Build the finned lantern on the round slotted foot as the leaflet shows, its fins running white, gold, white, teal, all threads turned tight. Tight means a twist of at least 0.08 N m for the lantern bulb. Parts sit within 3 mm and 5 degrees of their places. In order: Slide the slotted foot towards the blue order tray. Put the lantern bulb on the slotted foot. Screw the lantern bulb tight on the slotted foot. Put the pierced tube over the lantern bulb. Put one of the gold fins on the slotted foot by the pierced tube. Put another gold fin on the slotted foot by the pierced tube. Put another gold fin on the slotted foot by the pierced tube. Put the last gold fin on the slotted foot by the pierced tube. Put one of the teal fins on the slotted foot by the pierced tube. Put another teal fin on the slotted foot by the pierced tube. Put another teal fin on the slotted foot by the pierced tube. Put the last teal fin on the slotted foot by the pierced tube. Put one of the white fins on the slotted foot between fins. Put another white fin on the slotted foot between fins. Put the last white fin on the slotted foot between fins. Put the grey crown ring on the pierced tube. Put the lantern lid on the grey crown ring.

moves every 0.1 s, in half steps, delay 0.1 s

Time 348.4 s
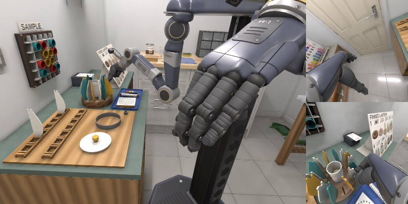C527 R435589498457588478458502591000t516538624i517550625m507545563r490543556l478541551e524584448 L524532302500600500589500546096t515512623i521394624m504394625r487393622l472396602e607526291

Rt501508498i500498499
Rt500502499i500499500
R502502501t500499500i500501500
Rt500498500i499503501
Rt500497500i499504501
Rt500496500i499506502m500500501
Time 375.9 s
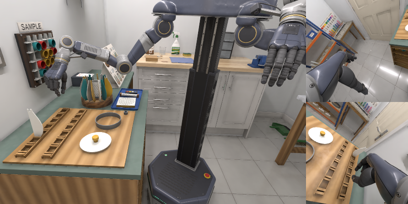C527 R393584428493600498488497401006t515532624i516562625m506544574r490540566l478539560e459561490 L583532367500600500555500583096t515512623i521394624m504394625r487393622l472396602e661526398

R506500396504492518500
R507502394504490518500
R506504395502490519500
R497510405501492517500
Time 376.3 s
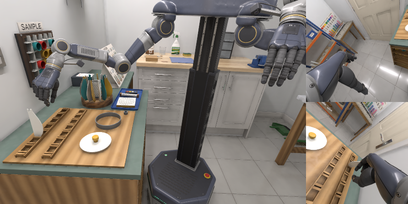C527 R394585404479598500496500400006t515532624i516562625m506544574r490540566l478539560e457556479 L583532367500600500555500583096t515512623i521394624m504394625r487393622l472396602e661526398

R488518418500494515500
R478522446500496511500
R474524481
R478518501
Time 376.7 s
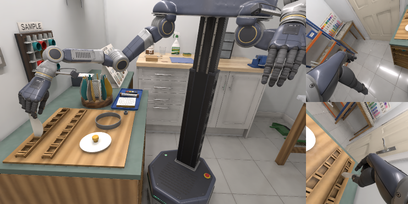C527 R390589391472596501499501400006t515532624i515562625m506544574r490540566l478539560e456551471 L583532366500600500555500583096t515512623i521394624m504394625r487393622l472396602e661526398

R489508505
hold
hold
hold
hold
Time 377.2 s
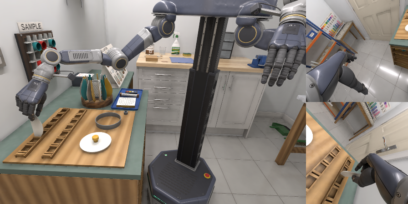C527 R388591391472596500499500400006t515532624i515562625m506544574r490540566l478539560e456549469 L583532367500600500555500583096t515512623i521394624m504394625r487393622l472396602e661526398

hold
hold
R500500504
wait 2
Rt500499500
R501498502t500503500i500495500
hold
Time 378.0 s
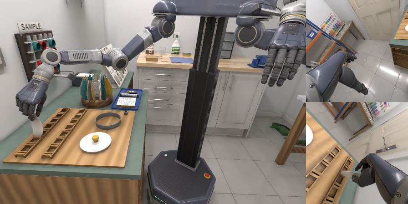C527 R388591391472596500499500400006t515532624i515562625m506544574r490540566l478539560e456549469 L583532367500600500555500583096t515512623i521394624m504394625r487393622l472396602e661526398

Ri501495500
Rt500503500i501495500
Ri501495500
Rt499503501i500495500
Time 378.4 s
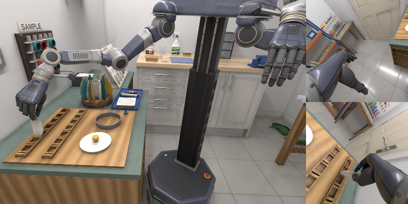C527 R388591391472596500499500400000t515536624i516556626m506544574r490540566l478539560e455549469 L583532367500600500555500583096t515512623i521394624m504394625r487393622l472396602e661526398

Rt499503501i500496500
Rt500504500
Rt501503499i501496499
Rt501507497i501492497m500500499r500500498l501500498
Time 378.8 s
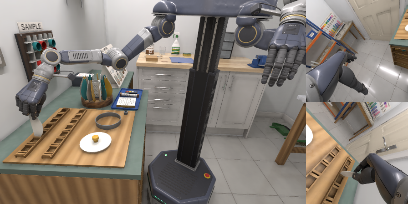C527 R388591391472596500499500400000t515537625i516553626m506544574r490540566l478539560e455549469 L583532367500600500555500583096t515512623i521394624m504394625r487393622l472396602e661526398

Rt501509496i502490496m500500497r500500497
Rl501500497
Rt501510497m500500497r500500497l501500497
Ri501491497m500500497r500500497
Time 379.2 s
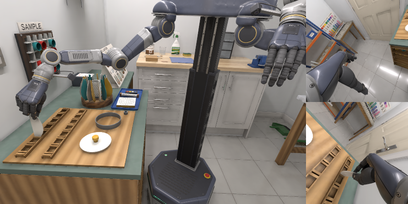C527 R388591391472596500499500400000t515538624i517551625m506544571r490540563l479539557e455549469 L583532367500600500555500583096t515512623i521394624m504394625r487393622l472396602e661526398

Rm500500497r500500497l501500498
Rm500500497r500500497l500500498
hold
Rm500500497r500501497l500500498
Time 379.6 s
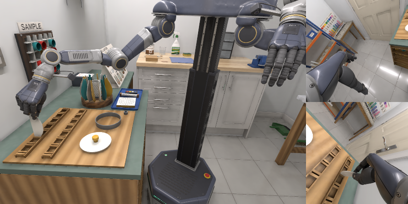C527 R388591391472596500499500400000t515538624i517551626m506544567r490540560l479539554e455549469 L583532367500600500555500583096t515512623i521394624m504394625r487393622l472396602e661526398

R501480502
R502452504
R515444519499502503500m500501498r500501499l500501499e495508524
R540460546500504504500
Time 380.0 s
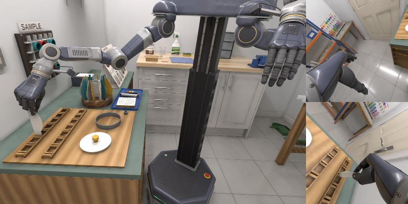C527 R389584393471596500498500400000t515538624i517551626m506544565r490541558l479539552e455549472 L583532366500600500555500583096t515512623i521394624m504394625r487393622l472396602e661526398

R558478566500506504500
R564486574499508503500m500500499r499501499l500501499
R567492577499508503500
R570494578501508502500
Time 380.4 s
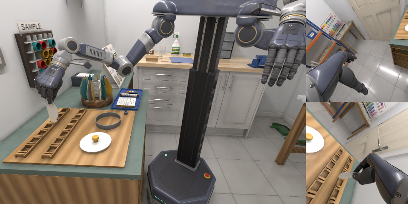C527 R402580408468595501493498400000t515538624i517551626m506545563r490542557l478541551e464565485 L583532367500600500555500583096t515512623i521394624m504394625r487393622l472396602e661526398

R570496578501508502500r500502499l500501499
R569496577502508504500
R568496579502508504500
R568494579501508502500
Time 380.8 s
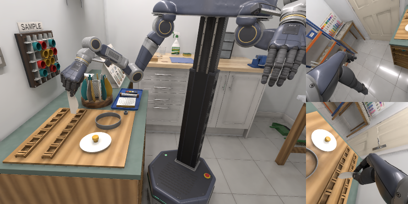C527 R416579423465594502488498401000t515538624i517551626m506545563r490543556l478542550e474573492 L583532367500600500555500583096t515512623i521394624m504394625r487393622l472396602e661526398

R568494579501506502500
R568496579501506502500
R569496577502508504500
R569496577502508504500
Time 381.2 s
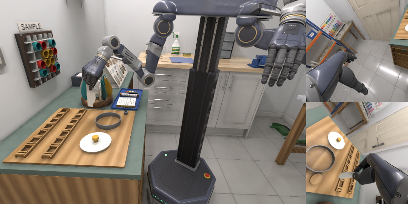C527 R433577442462592504482497402000t515538624i517551626m506545563r490544556l478542550e497582499 L583532367500600500555500583096t515512623i521394624m504394625r487393622l472396602e661526398

R571498576501508502500
R574500572501508502500
R571502576502508504500
R561506582502508504500
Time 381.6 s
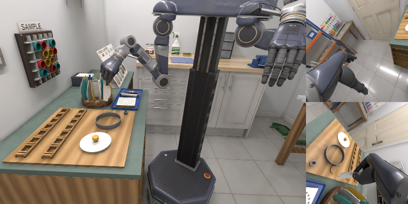C527 R448577458460591506476496403000t515538624i517551626m506545563r490544556l478542550e523583498 L583532367500600500555500583096t515512623i521394624m504394625r487393622l472396602e661526398

R540508590502508504500e601478462
R511510594502508504500
R480514583502508504500
R446516557501506502500
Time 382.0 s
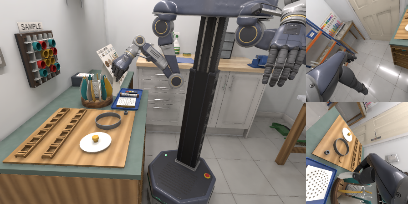C527 R453578475457590509471495405000t515538624i517551626m506545563r490544556l478542550e537580491 L584532366500600500555500583096t515512623i521394624m504394625r487393622l472396602e661526398

R434516534501504502500
R447514519
R470510511
R488504508
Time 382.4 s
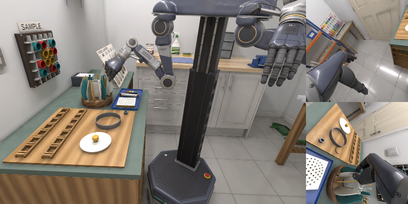C527 R440582481457590510468495405000t515538624i517551626m506545563r490544556l478542550e526583493 L583532367500600500555500583096t515512623i521394624m504394625r487393622l472396602e661526398

hold
hold
hold
hold
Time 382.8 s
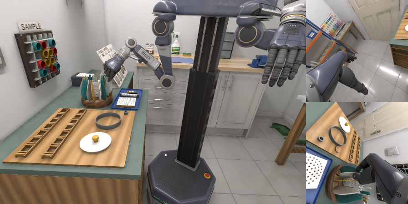C527 R440582482457589510468495405000t515538624i517551626m506545563r490544556l478542550e525583493 L583532367500600500555500583096t515512623i521394624m504394625r487393622l472396602e661526398

hold
R501500502
R500504500496500502500
R497508499490500502500
R498508501488500503500
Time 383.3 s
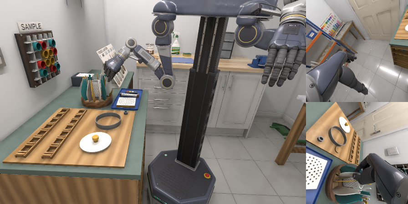C527 R440582481456589508468493405000t515538624i517551626m506545563r490544556l478542550e527583492 L583532367500600500555500583096t515512623i521394624m504394625r487393622l472396602e661526398

R501510502
R499510503
R501508502
R503506503
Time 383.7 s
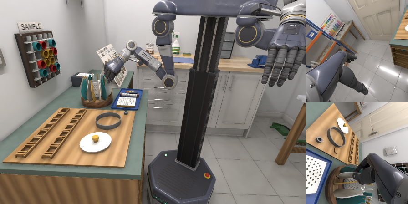C527 R440585481455589505469489406000t515538624i517551626m506545563r490544556l478542550e529582491 L583532367500600500555500583096t515512623i521394624m504394625r487393622l472396602e661526398

R505504502
R504502500
R499500503498500495500
R492500506498500490500
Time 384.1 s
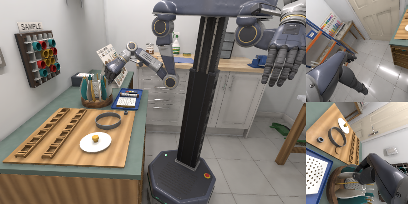C527 R441585480455589504469489406000t515538624i517551626m506545563r490544556l478542550e530582491 L583532366500600500555500583096t515512623i521394624m504394625r487393622l472396602e661526398

R488502508497500488500
R487504506495500489500
R487504506496500491500t503509497
R489504505499500492500
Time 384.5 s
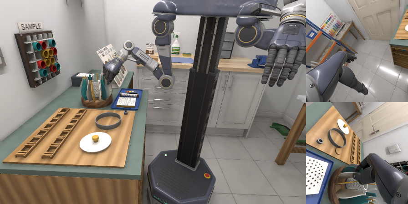C527 R438586481463593502468489406000t515538624i517551626m506545563r490544556l478542550e522583494 L583532367500600500555500583096t515512623i521394624m504394625r487393622l472396602e661526398

R491502504499500492500
R494504505498500495500
R495510504498500496500
R497510503499500498500
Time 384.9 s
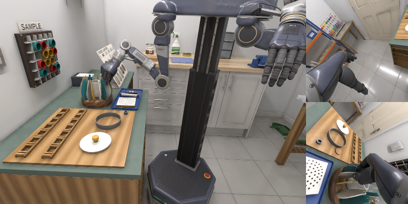C527 R437588482468595501467490406000t515538624i517551626m506545563r490544556l478542550e519584495 L583532367500600500555500583096t515512623i521394624m504394625r487393622l472396602e661526398

R499506503
R499504503
R499504503
hold
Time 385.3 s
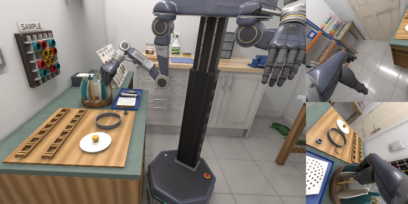C527 R436588482468595501467490406000t515539624i517552626m506545563r490544556l478542550e519584495 L583532367500600500555500583096t515512623i521394624m504394625r487393622l472396602e661526398

hold
R499500503
hold
hold
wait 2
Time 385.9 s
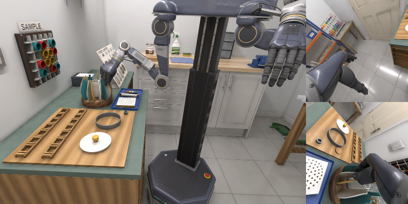C527 R436588482468595501467490406000t515538624i517552626m506545563r490544556l478542550e518584495 L583532367500600500555500583096t515512623i521394624m504394625r487393622l472396602e661526398

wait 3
Rt501506498i501494498
Rt500502500i500498500
R501504502t500499500i500501500
Rt501498500i500502500
Rt500497500i499505501
Rt501497499i499507500m500500501
Rt500493500i498514500m500499505r500499502l500499501
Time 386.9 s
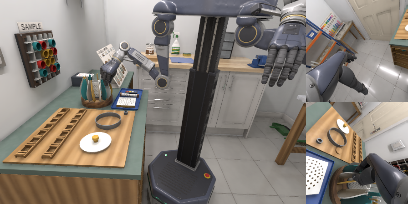C527 R436589482468595501467490406000t515535624i516552626m506545563r490544556l478542550e519584495 L583532367500600500555500583096t515512623i521394624m504394625r487393622l472396602e661526398

Rt500495500i499510499m500500506r500498506l501498505
Rt500499501i500506500m500499507r500496506l501497505
Rt500501500m500500505r500498506l501499506
Ri500499500m500499504r500501503
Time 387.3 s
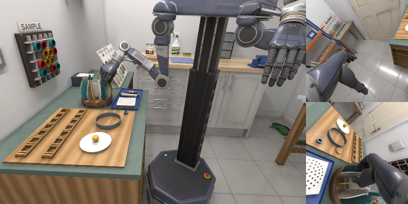C527 R436589482468595501467490406008t515530625i516563626m507544570r490540561l479539555e519584495 L583532367500600500555500583096t515512623i521394624m504394625r487393622l472396602e661526398

Rm500500502r500501503l500501503
Rm500500502r500500502l500500502
R502498504
R505494502r500499501
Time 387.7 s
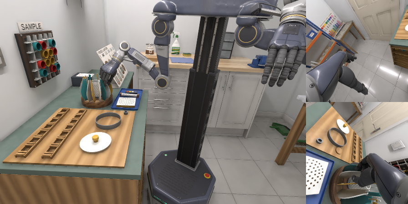C527 R436589482468595501467490406007t515531624i516562625m507543573r490541565l478539559e519584495 L583532367500600500555500583096t515512623i521394624m504394625r487393622l472396602e661526398

R524476494
R540464482499504498500
R536478462499516494500
R524500446499528492500
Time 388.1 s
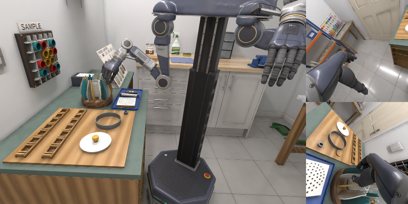C527 R441584480469595501466490407007t515531624i516562625m507544574r490540566l478539559e521584494 L583532367500600500555500583096t515512623i521394624m504394625r487393622l472396602e661526398

R515514441496534491500
R507520442496534491500
R505522443497534493500
R505524443495534494500
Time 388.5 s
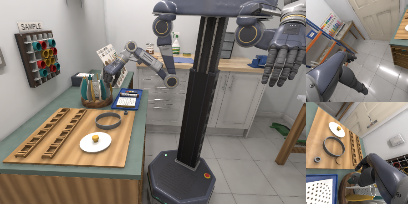C527 R445586467477597506444492418007t515531624i516562625m507544574r490540566l478539559e530582495 L583532366500600500555500583096t515512623i521394624m504394625r487393622l472396602e661526398

R506524445494534492500
R504522446494534492500
R503522444492534492500
R505524443492534492500
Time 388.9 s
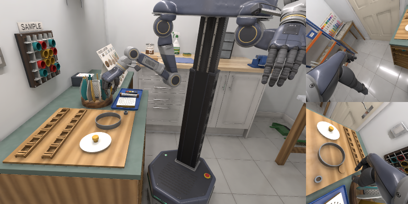C527 R447592452485599508422493438007t515531624i516562625m507544574r490540566l478539559e530582500 L583532367500600500555500583096t515512623i521394624m504394625r487393622l472396602e661526398

R504524446493536494500
R504524446493536494500
R506524445490534493500
R506524445490534493500
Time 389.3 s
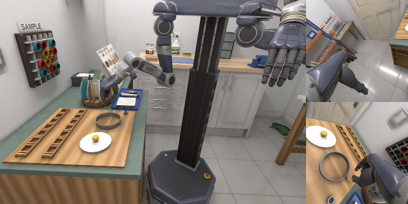C527 R448597441491599506409495458007t515531624i516562625m507544574r490540566l478539559e522583501 L583532367500600500555500583096t515512623i521394624m504394625r487393622l472396602e661526398

R505526447491534495500
R504528455492530497500
R503530468494520496500
R503526481495512498500
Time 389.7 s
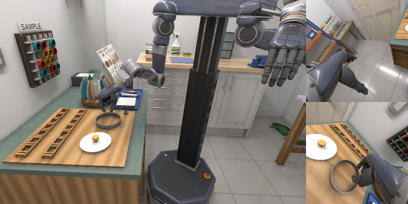C527 R449603429495600502402496482007t515531624i516562625m507544574r490540566l478539559e507584499 L583532366500600500555500583096t515512623i521394624m504394625r487393622l472396602e661526398

R501514493497506499500
R500504500
hold
hold
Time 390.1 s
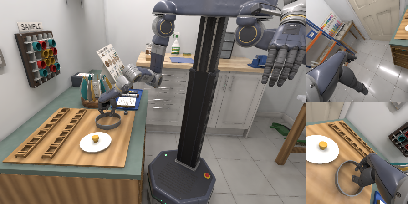C527 R449607426497600500401497487007t515531624i516562625m507544574r490540566l478539559e504584499 L583532367500600500555500583096t515512623i521394624m504394625r487393622l472396602e661526398

hold
Rt500497501i499505501m500500502
Rt499481503i499524501m499504514r500500503l500500502
Rt498459499i498547493m497530537r498512532l501499516
Rt499446488i502554484m495568536r496548549l497523542
Rt500452481i503539484m496580517r495583534l492566537
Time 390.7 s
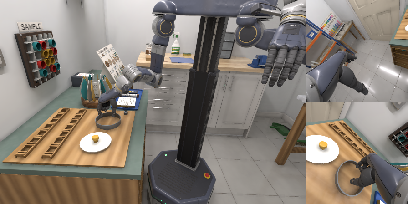C527 R449607426497600500401497487059t514503626i514597624m504558602r489543586l479538570e505584499 L583532367500600500555500583096t515512623i521394624m504394625r487393622l472396602e661526398

Rt500470482i505519490m499558497r499574509l489584506
Rt501487490i505510493m502524492r501545490l491562483
Ri504506496m502507497r502517491l500522485
Rt501499498l501507492
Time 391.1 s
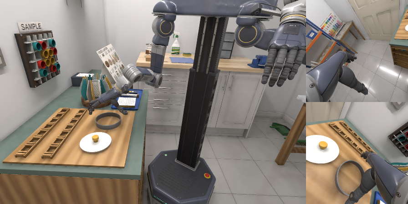C527 R449607426497600500401497487096t514465608i519626610m502628609r487623609l468618591e505584499 L583532367500600500555500583096t515512623i521394624m504394625r487393622l472396602e661526398

R501512502m501502499
R500530500497500499500
R501536502r500501500
R501530502
